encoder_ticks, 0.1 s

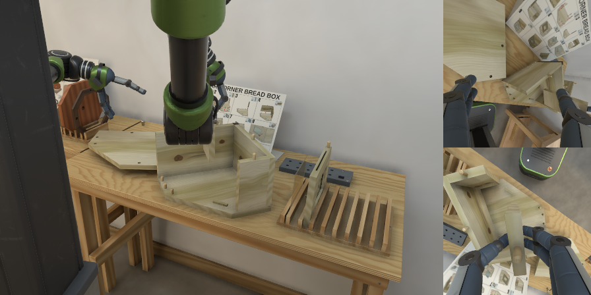R joints -16 27 92 -41 -107 -113, 616 -135 287, 1 2 -100, -39 92 2, 14, tips 0 -17 144, 12 14 146, -12 14 146. L joints 14 33 62 78 -91 84, 709 174 260, 26 -57 -78, 5 -80 60, 126, tips 0 75 145, 12 -74 147, -12 -74 147. Torso joints 828. Base. Camera -421 -355 654, 90 15 -42, 18 -98 2
1864,2355,3093,1584,828,764,14,0,-17,144,12,14,146,-12,14,146,2203,2422,2750,2935,1013,3001,126,0,75,145,12,-74,147,-12,-74,147,828,0,0,2048

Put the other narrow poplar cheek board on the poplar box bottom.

1790,2370,3000,1592,854,840,0,0,-2,139,12,1,141,-12,4,142,2203,2422,2749,2936,1013,3001,126,0,75,145,12,-74,147,-12,-74,147,828,0,0,2048
